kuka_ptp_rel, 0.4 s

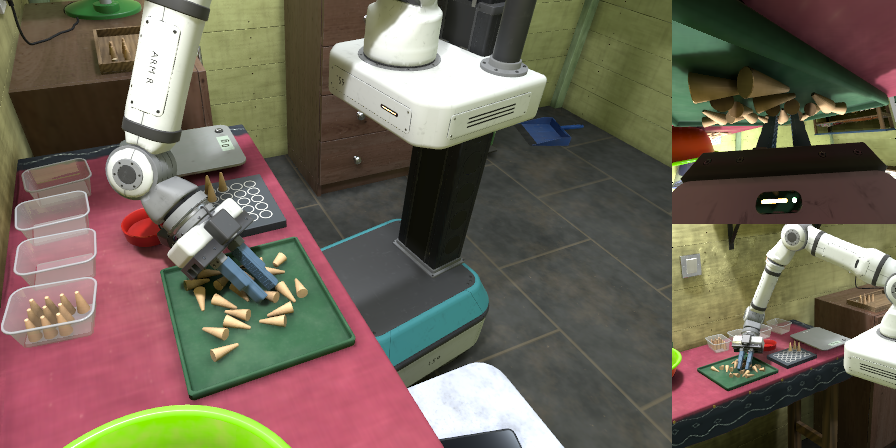R joints -14 64 91 -121 -63 27, 522 289 22, -40 69 -60, -87 -50 0, 18. Torso joints 486. Base. Camera 715 721 506, -46 -64 -62, -83 56 4

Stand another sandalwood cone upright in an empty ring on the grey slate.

PTP_REL {A1 -0.05, A2 0.14, A3 -0.16, A4 0.01, A5 -0.05, A6 0.06}
GRIP(9.0)
